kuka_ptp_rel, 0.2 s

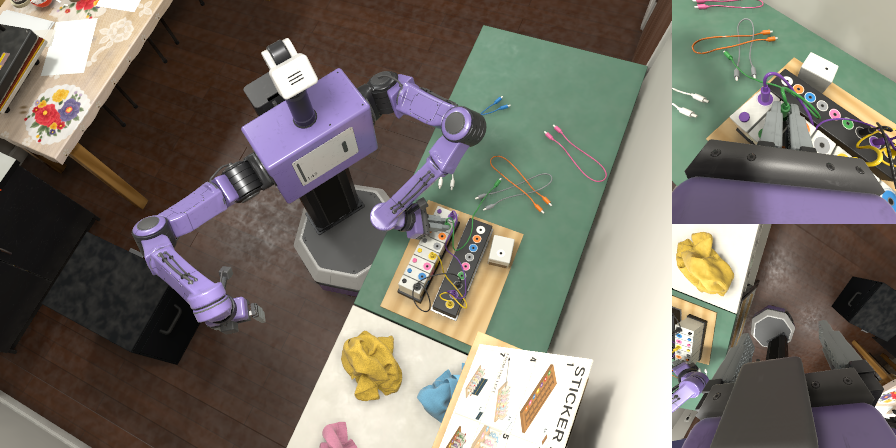R joints 154 66 52 91 -7 -147 101, 441 -419 1208, 0 0 -100, -36 -93 0, 94. L joints 113 19 53 120 26 133 110, 431 196 942, 37 73 -58, 89 -45 0, 12. Torso joints 748. Base. Camera 901 -167 2490, -39 6 -92, 51 84 -17

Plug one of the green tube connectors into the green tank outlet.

R: PTP_REL {A1 -0.16, A2 0.00, A3 0.07, A4 -0.02, A5 -0.14, A6 0.12, A7 -0.11}
L: PTP_REL {A1 -0.10, A2 -0.02, A3 -0.02, A4 -0.10, A5 -0.04, A6 -0.05, A7 0.00}
L: GRIP(0.1)
